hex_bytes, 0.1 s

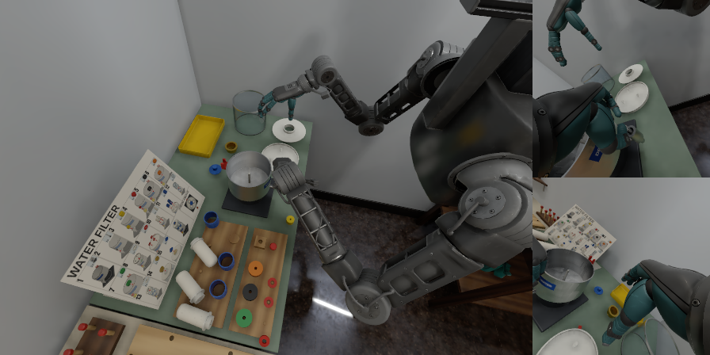R 58 602 693, -26 97 -5, -95 -26 -15, 96, tips 15 -12 123, 21 106 124, 4 106 125, -13 107 122. L 88 721 493, 0 100 10, 5 10 -99, 7, tips 18 -31 106, 18 -62 108, 7 -43 74, -10 -40 66. Base. Camera 1638, 3 82 57, 100 -3 0

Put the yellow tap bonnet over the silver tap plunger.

800800800800800800000800800800800800800800800800800800800800800800800800800EAF7FF80180F7F47E581B800800800800800800800800800
